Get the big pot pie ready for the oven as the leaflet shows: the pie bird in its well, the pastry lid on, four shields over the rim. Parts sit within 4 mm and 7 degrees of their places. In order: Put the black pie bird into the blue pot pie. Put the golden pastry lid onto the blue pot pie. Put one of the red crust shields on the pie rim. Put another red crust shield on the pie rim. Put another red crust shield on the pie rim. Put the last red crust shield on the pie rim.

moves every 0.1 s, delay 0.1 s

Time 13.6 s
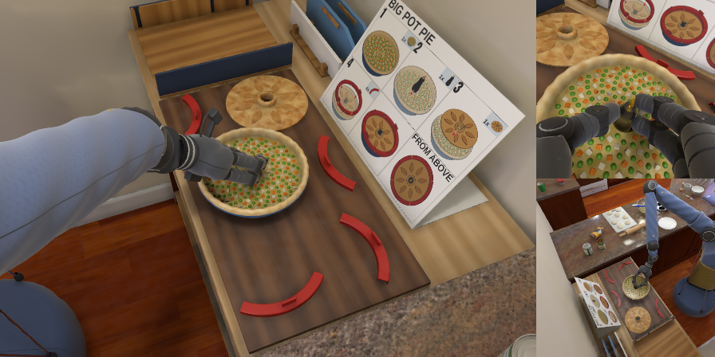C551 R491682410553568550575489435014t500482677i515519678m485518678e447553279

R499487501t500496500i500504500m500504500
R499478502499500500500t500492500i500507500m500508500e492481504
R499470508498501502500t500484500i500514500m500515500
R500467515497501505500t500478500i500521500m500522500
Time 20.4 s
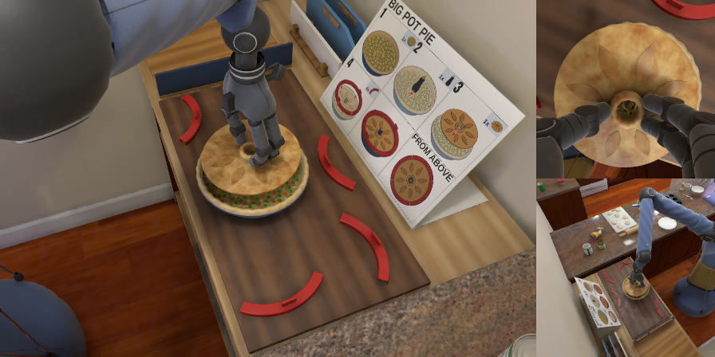C551 R493674412500600500565500424036t500471676i515530678m485530678e460544316

R498503500
hold
hold
hold
R499500500
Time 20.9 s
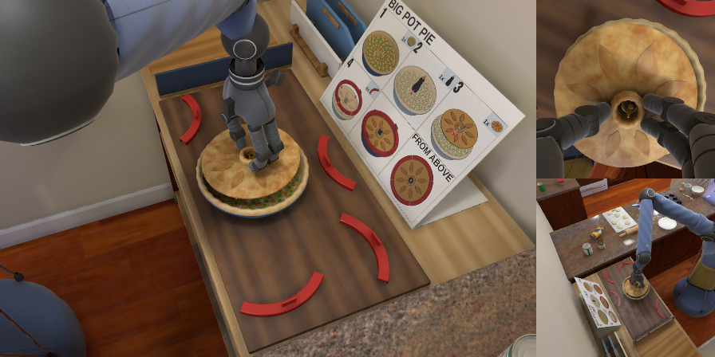C551 R493676412500600500565500424036t500471676i515530678m485530678e461545316

R499502499
R499506498
R499509498
R499510499
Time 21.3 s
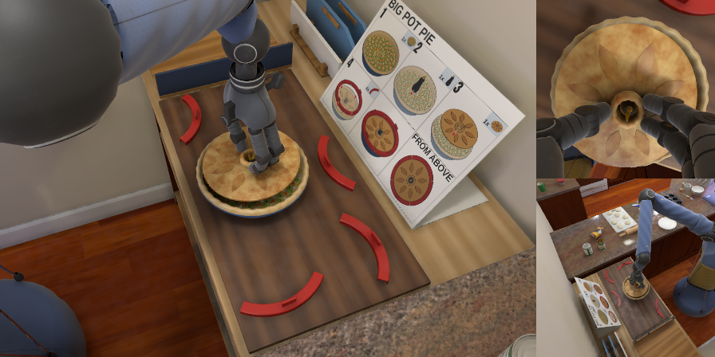C551 R493679411500600500565500424036t500471676i515530678m485530678e462547317

R499509500
R499507500
R498505500
R498503500
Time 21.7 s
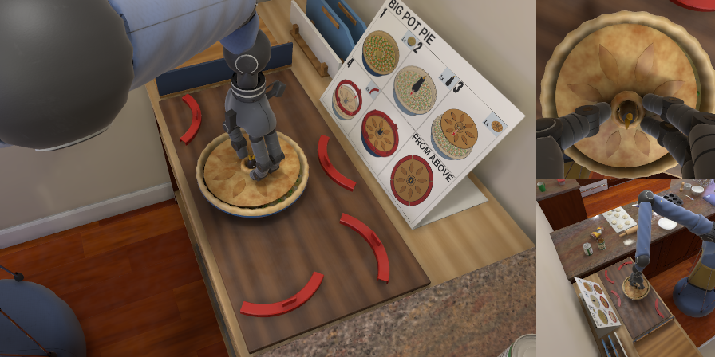C551 R493683411500600500565500424036t500471676i515529678m485530678e463548318

hold
R499499500t500504500i500494499m500496499
hold
hold
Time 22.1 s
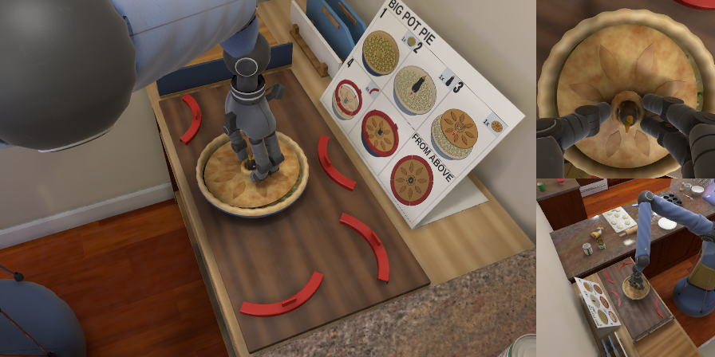C551 R493684411500600500565500424035t500471676i515529678m485529677e463549318

hold
Ri500496499
R498497500t500501500i500499500m500499500
Rt500499500i500501500m500501500
R498496500t500498500i500502500m500502500
